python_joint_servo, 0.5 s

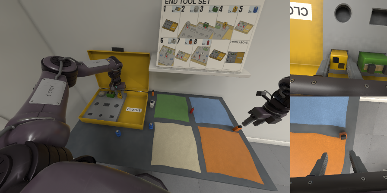R joints 114 40 -136 64 -71 29 -91, 589 -399 133, 0 0 -100, 38 -92 0, 50. L joints 101 44 -127 58 -68 22 120, 580 433 56, 0 0 -100, -25 97 0, 35. Torso joints 655. Base. Head 22 45. Camera 132 31 608, 65 26 -71, 37 -93 0
right.servo_j([1.991, 0.691, -2.366, 1.110, -1.234, 0.510, -1.585])
right.gripper.move(0.050)
left.servo_j([1.761, 0.765, -2.219, 1.012, -1.187, 0.379, 2.102])
left.gripper.move(0.035)
torso.move(0.655)
base.move(0.000, 0.000, 0.000)
head.move(0.382, 0.784)

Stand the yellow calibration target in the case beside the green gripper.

right.servo_j([1.990, 0.690, -2.366, 1.108, -1.234, 0.511, -1.585])
left.servo_j([1.750, 0.757, -2.219, 0.990, -1.188, 0.397, 2.091])
left.gripper.move(0.048)
